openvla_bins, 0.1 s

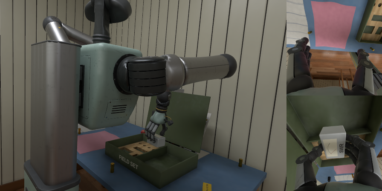R 69 223 990, -16 96 21, -78 1 -63, 50, tips 0 -35 144, 23 33 147, 0 33 147, -23 33 147. L -291 -9 1223, -7 99 10, 70 12 -70, 126, tips 0 76 145, 23 -74 147, 0 -74 147, -23 -74 147. Base. Camera 1266, 7 -99 -11

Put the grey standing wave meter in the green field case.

110 128 136 128 126 128 71 128 127 129 128 128 128 128 128 128 128 129 128 128 128 128 128 128 128 255 128 128 128 128 128 128 128 128 128 128 128 128 128 128 128
